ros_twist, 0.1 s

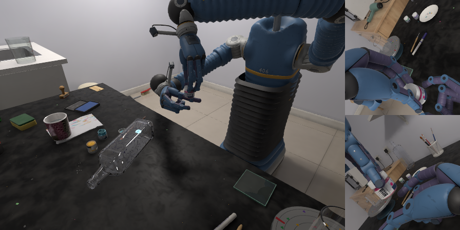R 903 74 171, -21 97 -7, 98 22 5, 38, tips 15 3 143, 16 79 142, 6 35 80, -9 31 70. L 913 67 236, -2 2 -100, -44 -90 -1, 29, tips 15 -21 145, 24 -65 142, 6 -65 142, -9 -36 58. Camera 1340 444 459, -59 -63 -50, -72 69 -1

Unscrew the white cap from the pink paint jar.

right_twist: {linear: {x: 0.006, y: -0.002, z: 0.002}, angular: {x: 0.00, y: -0.06, z: -0.11}}
right_gripper: {position: 0.037}
right_thumb: {thumb_x: 0.000, thumb_y: 0.000, thumb_z: 0.000}
right_index: {index_x: 0.000, index_y: 0.000, index_z: 0.000}
right_middle: {middle_x: 0.000, middle_y: 0.000, middle_z: 0.000}
right_ring: {ring_x: 0.000, ring_y: 0.000, ring_z: 0.000}
left_twist: {linear: {x: 0.000, y: 0.001, z: 0.000}, angular: {x: 0.00, y: 0.00, z: 0.00}}
left_gripper: {position: 0.014}
left_thumb: {thumb_x: 0.000, thumb_y: 0.000, thumb_z: 0.000}
left_index: {index_x: 0.000, index_y: 0.000, index_z: 0.000}
left_middle: {middle_x: 0.000, middle_y: 0.000, middle_z: 0.000}
left_ring: {ring_x: 0.000, ring_y: 0.000, ring_z: 0.000}
